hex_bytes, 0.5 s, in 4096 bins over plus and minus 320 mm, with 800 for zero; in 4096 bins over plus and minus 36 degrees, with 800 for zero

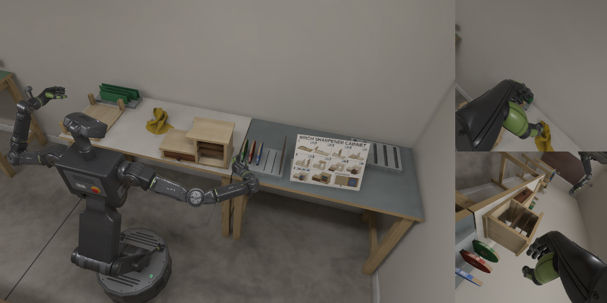R 96 1298 1196, 28 16 95, -96 4 28, 24, tips 15 27 124, 21 66 125, 4 66 126, -12 67 121, -28 69 109. L -943 1068 1512, 85 26 46, 47 2 -88, 60, tips 15 -10 124, 21 -85 126, 4 -84 126, -13 -85 122, -28 -87 109. Base. Camera 1528, 1 71 70, 100 -1 0

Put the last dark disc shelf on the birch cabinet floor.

8047FA8017FE803809BE98008008008008008008008008008008008008008008008038048058008008006088008008008008008008008008008008008008008008008B049080C
